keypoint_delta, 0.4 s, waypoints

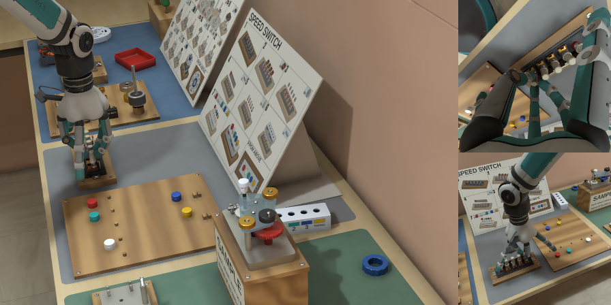R -342 777 1382, 0 100 0, 96 0 27, 13, tips 0 -13 147, 106 -35 135, 9 12 147, -9 12 147, -102 -34 138. Camera 1642, -3 50 87, 100 6 0

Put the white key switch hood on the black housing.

R502485498473500493526500508t500485499i505499495m509512500r491513500l492498494
